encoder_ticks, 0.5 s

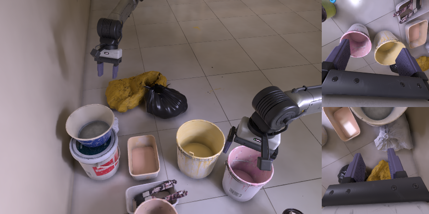R joints 16 40 -46 102 -143 61 -7, 454 -213 396, 33 25 -91, 75 -65 9, 47. L joints -21 34 0 121 31 -87 -131, 298 361 419, 13 -3 -99, 53 -84 10, 94. Torso joints 32. Base. Camera 681 520 953, -39 -58 -71, -83 55 0
2235,2503,1527,3206,423,2740,1964,47,1807,2433,2050,3423,2398,1055,559,94,32,0,0,2048

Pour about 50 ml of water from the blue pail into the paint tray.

2293,2373,1441,3072,359,2588,1807,47,1807,2432,2050,3423,2398,1056,559,94,32,0,0,2048
